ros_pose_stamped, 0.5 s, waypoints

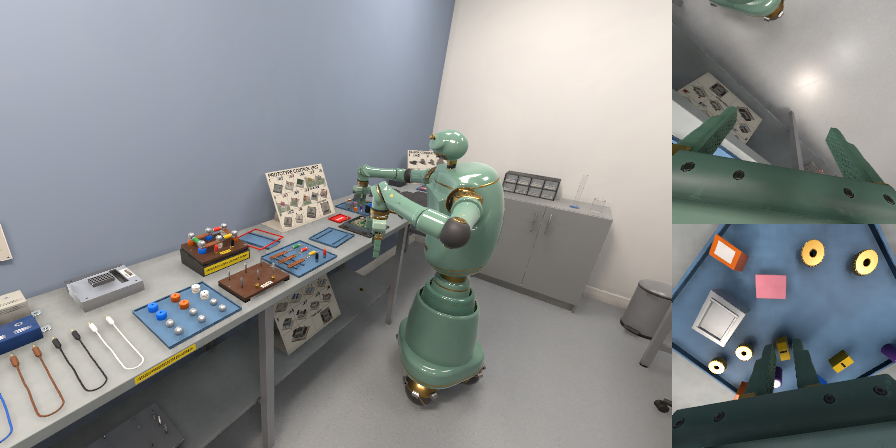R 478 -491 26, 1 0 -100, -86 -50 -1, 22. L 433 331 123, 1 0 -100, -1 100 0, 110. Base. Camera 535 1407 627, 4 -93 -37, -100 -7 7
right_pose: {position: {x: 0.4784, y: -0.4912, z: 0.0257}, orientation: {x: -0.867, y: 0.498, z: -0.002, w: 0.002}}
right_gripper: {position: 0.0217}
left_pose: {position: {x: 0.4329, y: 0.3306, z: 0.1231}, orientation: {x: -0.003, y: 1.000, z: -0.001, w: 0.003}}
left_gripper: {position: 0.1100}
base: {forward: 0.0000, left: 0.0000, turn_left: 0.000}

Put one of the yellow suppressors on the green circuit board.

right_pose: {position: {x: 0.4784, y: -0.4912, z: 0.0257}, orientation: {x: -0.867, y: 0.498, z: -0.003, w: 0.002}}
right_gripper: {position: 0.0000}
left_pose: {position: {x: 0.4336, y: 0.3304, z: 0.1239}, orientation: {x: 0.000, y: 1.000, z: 0.000, w: 0.000}}
base: {forward: 0.0003, left: 0.0005, turn_left: 0.000}
